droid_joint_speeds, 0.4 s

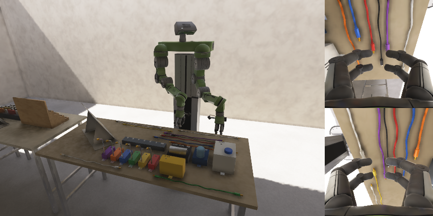R joints -47 -10 86 11 32 -109 81, 385 111 93, 0 -6 -100, 100 2 0, 26, tips 18 -21 131, 18 21 130, -18 21 130, -18 -21 130. L joints 37 -28 73 55 38 -120 4, 380 443 95, 0 7 -100, -100 -2 -1, 26, tips 18 21 130, 18 -21 130, -18 -21 130, -18 21 130. Torso joints 784. Base. Camera 1687 627 827, -82 -42 -38, -45 89 -3

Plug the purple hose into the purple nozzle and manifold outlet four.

[0.00, 0.00, 0.00, 0.00, 0.00, 0.00, 0.00, 0.79, 0.000, 0.000, 0.000, 0.000, 0.000, 0.000, 0.000, 0.000, 0.000, 0.000, 0.000, 0.000, 0.00, 0.00, 0.00, 0.00, 0.00, 0.00, 0.00, 0.79, 0.000, 0.000, 0.000, 0.000, 0.000, 0.000, 0.000, 0.000, 0.000, 0.000, 0.000, 0.000, 0.000, 0.063, -0.057, 0.330]
